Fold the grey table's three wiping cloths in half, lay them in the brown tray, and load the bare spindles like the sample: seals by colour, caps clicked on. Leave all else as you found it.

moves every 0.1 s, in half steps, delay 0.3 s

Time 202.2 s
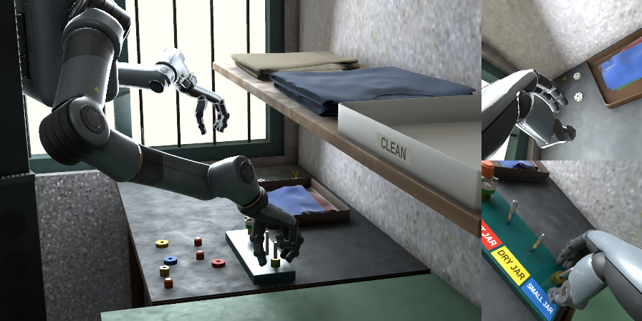C515 R515648611500600499586500550042t517518624i526576624m506576624r487541565e431565546 L477610762505600502411505455036t517479624i526428625m506427624r485427621e363564765

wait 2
R500492500
R500484500
R500472500
R500464500
R498456500502500500500
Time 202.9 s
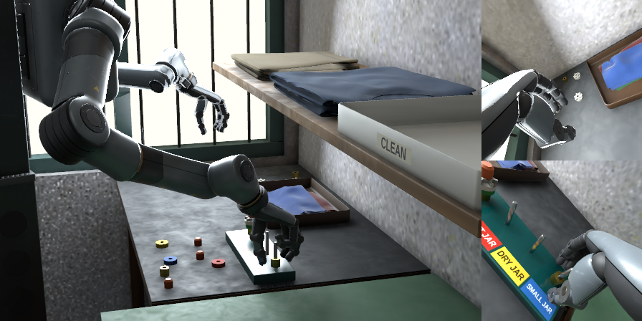C515 R515646611500600499586500550042t517518624i526576624m506576624r487540567e431564546 L477610762505600502411505455036t517479624i526428625m506427624r485427621e363564765

R498450500
R494454500
R486462501
R470478500e477480492
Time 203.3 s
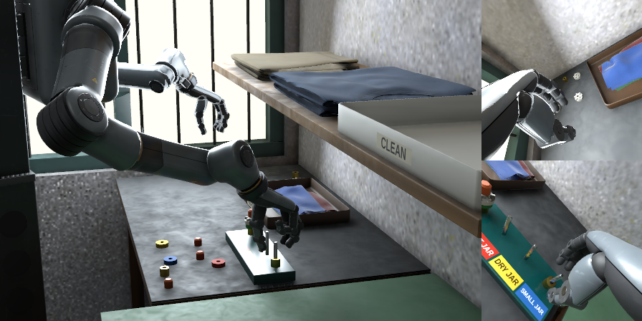C515 R515637611500600500587500550042t517518624i526576624m506576624r487540567e431558542 L477610762505600502411505455036t517479624i526428625m506427624r485427621e363564765

R456490499e462484495
R450498496e454488498
R448500496e450490502
R448502498e450492504
